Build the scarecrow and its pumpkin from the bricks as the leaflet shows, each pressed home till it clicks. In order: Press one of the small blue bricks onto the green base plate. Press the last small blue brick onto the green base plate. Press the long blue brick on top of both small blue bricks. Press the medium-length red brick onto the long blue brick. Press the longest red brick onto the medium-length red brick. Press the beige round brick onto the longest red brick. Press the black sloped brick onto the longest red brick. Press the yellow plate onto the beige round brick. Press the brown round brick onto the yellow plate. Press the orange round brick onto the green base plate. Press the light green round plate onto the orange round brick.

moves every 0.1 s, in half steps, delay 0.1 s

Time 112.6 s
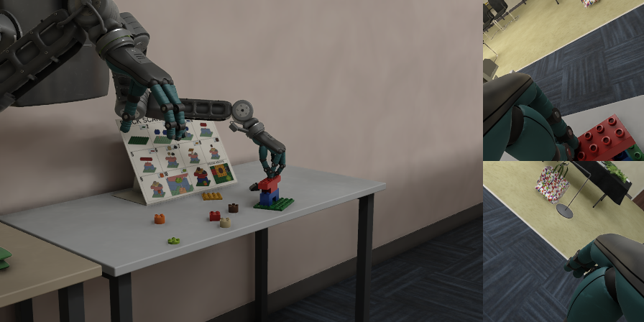C512 R463542525501600500586499449096t515488623i521606624m504606625r487607622e366545532 L525617767502600501407502537000t513461623i523455624m505452623r490458560e413559773

L496498501
L498494500i502495501
L495496503
L489498505
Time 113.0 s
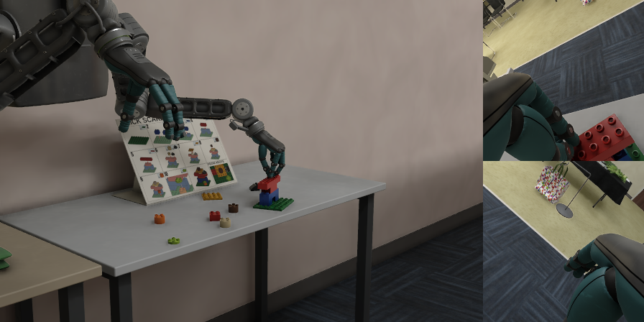C512 R463542525500600500586499449096t515488623i521606624m504606625r487607622e366545532 L524616767500600501407500537000t513460623i524452625m505450625r490458560e414559774

L488502503
Li501497501m500501500
hold
hold
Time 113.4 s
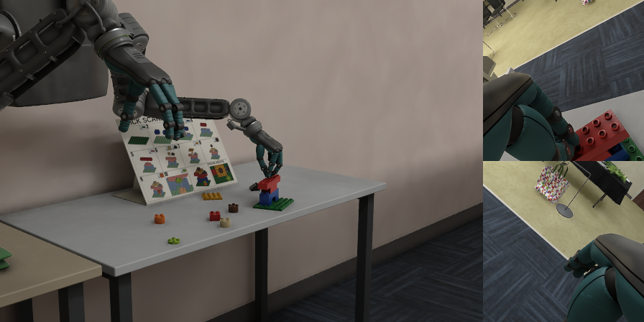C512 R463542525500600500586499449096t515488623i521606624m504606625r487607622e366545532 L522617768500600501407500537000t513460623i524452625m505450625r490458560e412558773

L498502500498498500500t499498499i500498500
L494506501t499498500i500499500
L494508499m500501499
L496510499
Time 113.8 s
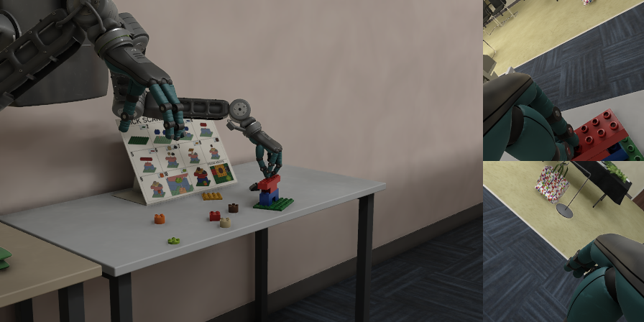C512 R463542525500600500586499449096t515488623i521606624m504606625r487607622e366545532 L522617768500600500407500536000t513460623i524453625m505450625r490458560e411559773

L496516499t501487495i499503498m500506496
L495522497t503480492i497509496m499510495
L493524497t503480492r500500499
L491526498t504478492m500510496
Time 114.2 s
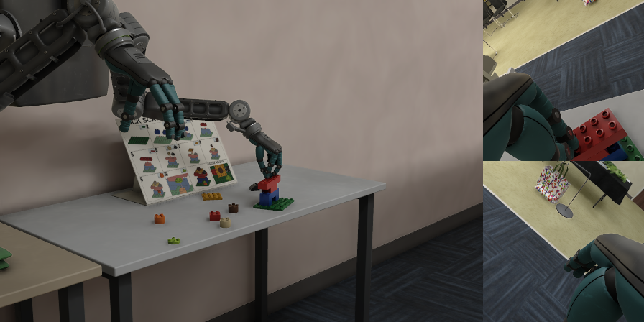C512 R463542525501600500586499449096t515488623i521606624m504606625r487607622e366545532 L522618768501600500407501537000t511461624i522457623m503451624r490458560e411559773

Lt506477491i498505497
Lt506475490m503509496r500500499
Lt506474489i498505497m503510495
Lt506473489i497507497r500499498
L489524496m500511494r500499499
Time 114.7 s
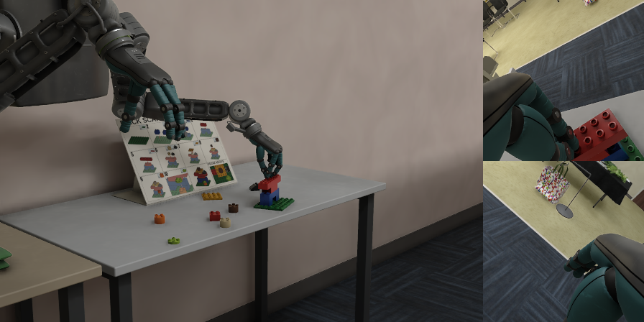C512 R463542526501600500586499449096t515488623i521606624m504606625r487607622e366545532 L522618768501600501407501536000t513461624i523456623m505451624r490458559e411559773

L491514498t505479492i498504498m502507496r500500501
L496502499t504492497i500495501m502500499r500501505
L498496498t502506500i500484502m501489501r500503507
L502490498t502504501i500493501m500492501r500502507
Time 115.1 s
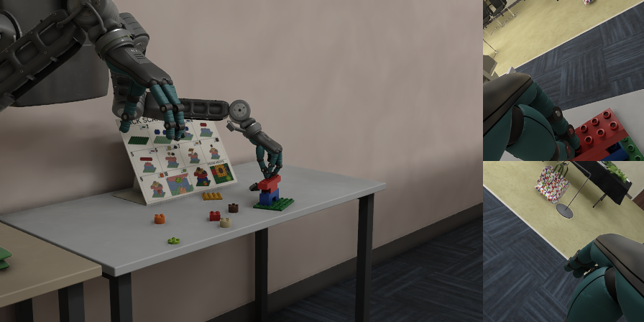C512 R463542525500600500586499449096t515488623i521606624m504606625r487607622e366545532 L522618768500600501407500537000t513460624i524455624m506450625r490458559e411559773

L499478494500502500500t502517501i500481501m500482501
L492472481500506500500t500520500i501479500m500480500
L476480456500512500500i500480501
L460492431500518500500i499488500m500491500
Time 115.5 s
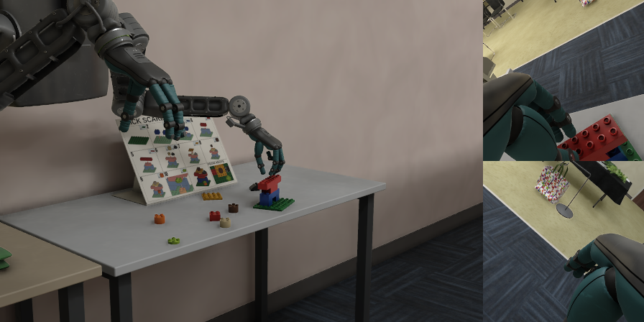C512 R463542525500600500586499449096t515488623i521606624m504606625r487607622e366545532 L521613766500600500408500538024t515473625i524436625m506432625r490460566e411558774

L450504413500522500500
L446510405500524500500
L447512401498524500500i500499500
L445514402498524500500
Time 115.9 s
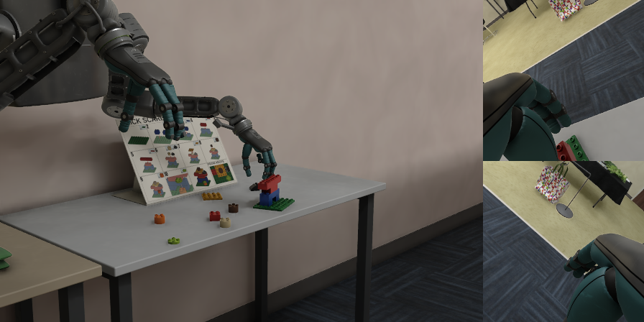C512 R463542525500600500586500449096t515488623i521606624m504606625r487607622e366545532 L511613748501600501415500552044t515483624i523424625m506424625r490460566e403558772

L446512404500524500500
L446512404500524500500
L448516405498524502500
L451522409498524502500
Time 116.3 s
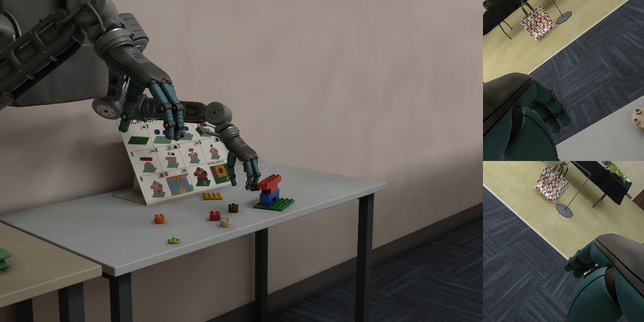C512 R463542525500600500586500449096t515488623i521606624m504606625r487607622e366545532 L499616727501600501426500567044t515483624i523424625m506424625r490460566e398558770

L458530423500522500500
L468540441500518500500
L480540466498514500500
L491536486498510500500
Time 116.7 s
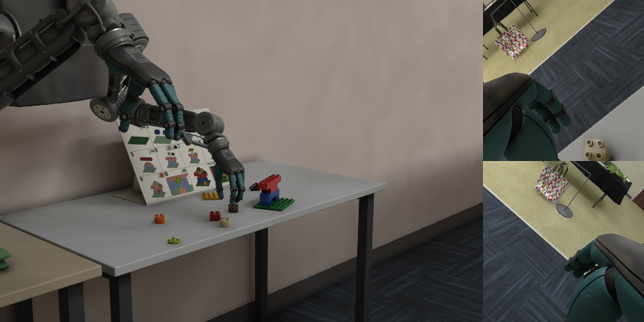C512 R463542525500600500586500449096t515488623i521606624m504606625r487607622e366545532 L490623710500600501437499578044t515483624i523424625m506424625r490460566e398560768

L497522497
hold
hold
hold
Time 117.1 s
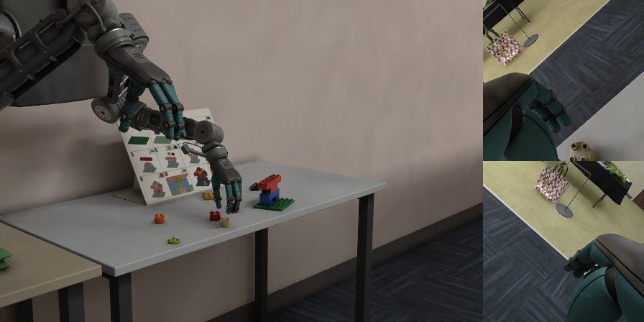C512 R463542525500600500586499449096t515488623i521606624m504606625r487607622e366545532 L489628708500600500441500581044t515483624i523424625m506424625r490460566e399560768

L502516502
L502532500502502500500
L502538500
L500534500t500495500i500505500m500505500
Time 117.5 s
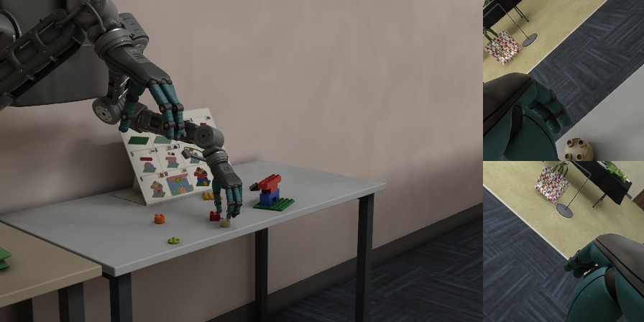C512 R463542525500600500586499449096t515488623i521606624m504606625r487607622e366545532 L489632708500600501442499581044t515483624i523424625m506424625r490460566e400561768

L500524500
L500514500i500505500m500505500
Lt500496500i500505500m500505500
Li500505500m500505500
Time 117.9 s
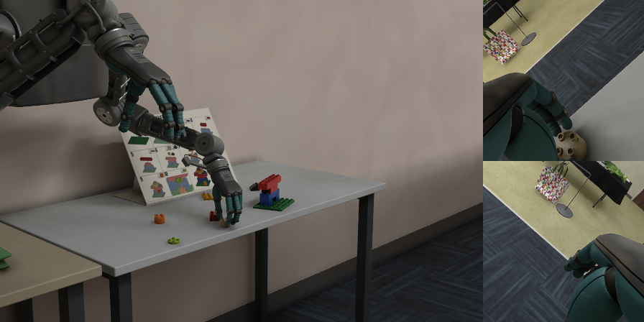C512 R463542525500600500586499449096t515488623i521606624m504606625r487607622e366545532 L489637708500600501442499581035t515478624i523429625m506429625r490460566e400563767

Lt500497500i500505500m500505500
Lt500497500i500505500m500505500
Lt500501500i500505500m500505500
Lt500497499i500502499m500502499
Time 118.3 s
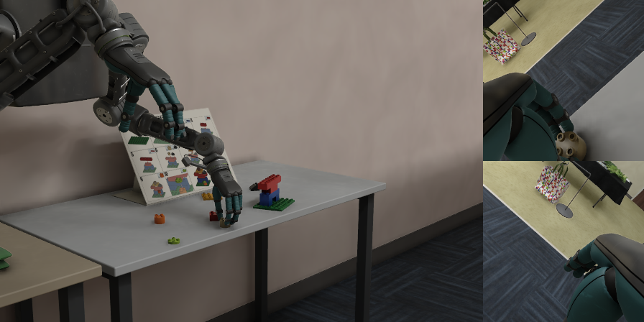C512 R463542525500600500586499449096t515488623i521606624m504606625r487607622e366545532 L489637708500600501442499581028t515476624i524434626m506434626r490460566e400563767

L500498500t501487497i499504498m500504497r500499498
L500484502500498500500t502477494i499507497m500507496r500500497
L503468505500494500500t502476493i499510497m500509496
L511452520500484500500t502479494m499510496r500500497
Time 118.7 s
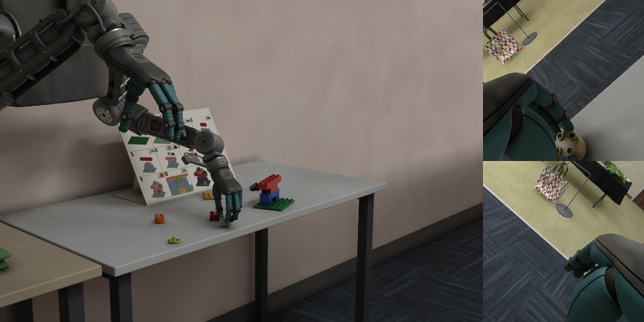C512 R463542525500600500586499449096t515488623i521606624m504606625r487607622e366545532 L489634708500600501441499580025t515474624i524434625m506435625r490460564e400562767

L522442536500474500500i498511497r500500497
L530446553500468500500
L539456565500464500500m500510497r500500497
L543464574500464500500
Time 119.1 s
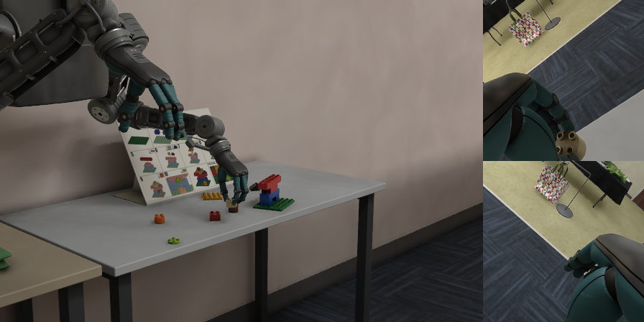C512 R463542525500600500586499449096t515488623i521606624m504606625r487607622e366545532 L494623717500600501426499567024t515474624i524435625m505435624r490460561e396561767

L546470576500464500500
L546472576500464500500t502479494r500499497
L546472576500464500500
L546472576502464500500
